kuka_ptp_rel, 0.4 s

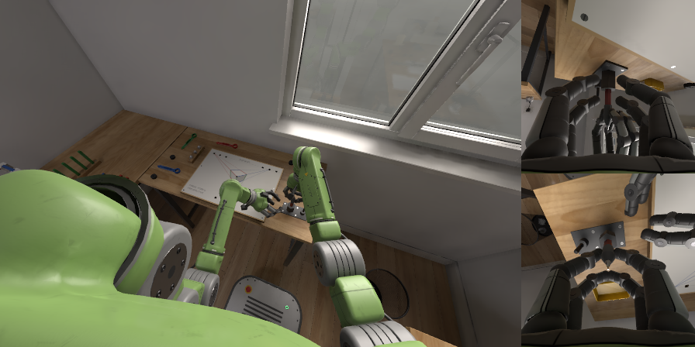R joints -27 7 52 43 134 128 80, 517 25 107, 0 0 -100, 15 99 0, 11, tips 19 -13 145, 18 14 146, -18 5 142, -18 -5 142. L joints 9 -22 26 97 72 -100 -126, 459 93 75, 36 -61 -71, 86 51 0, 24, tips 18 20 146, 18 -20 146, -18 -20 146, -18 20 146. Torso joints 768. Base. Camera 101 27 805, 55 21 -81, 36 -93 0

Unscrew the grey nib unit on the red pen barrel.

R: PTP_REL {A1 -1.74, A2 -0.85, A3 4.92, A4 -6.13, A5 1.99, A6 -3.11, A7 -47.25}
R: GRIP(0.0)
L: PTP_REL {A1 0.01, A2 -0.08, A3 0.04, A4 0.06, A5 0.01, A6 -0.01, A7 -0.01}
L: GRIP(24.0)
